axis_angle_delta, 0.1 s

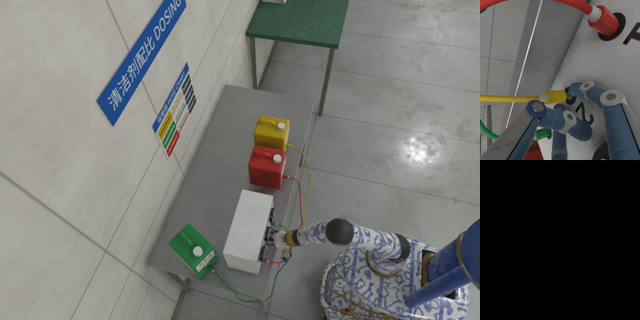R 574 19 856, 55 -5 -83, 83 -11 55, 34, tips 0 28 103, 18 12 146, -22 11 148. Base. Camera 437 564 2559, 21 -49 -85, -95 -29 -8

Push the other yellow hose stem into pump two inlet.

position: -0.3 -0.2 -0.1; rotation: -0.18 0.57 0.80 0.9; gripper: 3.8; thumb: 0.0 0.0 -0.1; index: 0.5 0.6 0.0; middle: 0.0 -0.1 0.0
base: 0.0 0.0 0.0
